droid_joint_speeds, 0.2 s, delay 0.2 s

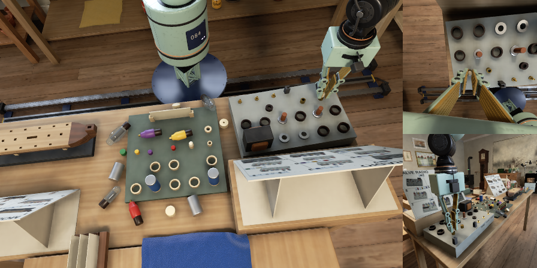R joints 0 38 103 0 39 48, 797 7 105, -1 0 -100, -73 -68 0, 12. Torso joints 11. Base. Camera 963 -644 880, -39 27 -88, 68 73 -8

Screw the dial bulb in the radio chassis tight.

[-0.01, 0.00, 0.01, -0.03, -0.03, 1.55, 1.00, 0.000, 0.000, 0.000, 0.00]
